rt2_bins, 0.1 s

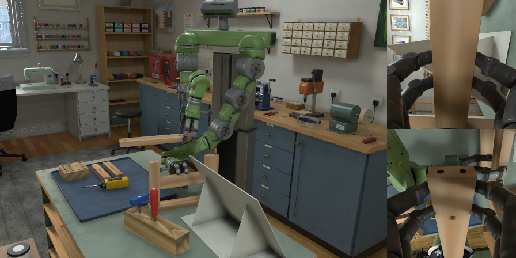R 474 98 278, 15 -16 -98, 66 76 -2, 42, tips 18 -28 144, 18 30 145, -18 30 146, -18 -28 146. L 584 160 123, 61 79 1, 1 0 -100, 42, tips 18 31 144, 18 -27 144, -18 -27 144, -18 31 144. Base. Camera 1688 1002 747, -78 -56 -28, -58 81 2

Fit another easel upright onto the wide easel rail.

0 127 145 130 128 128 132 200 128 128 128 128 128 128 128 128 128 128 128 128 128 128 128 128 128 128 199 128 128 128 128 128 128 128 128 128 128 128 128 128 128 128
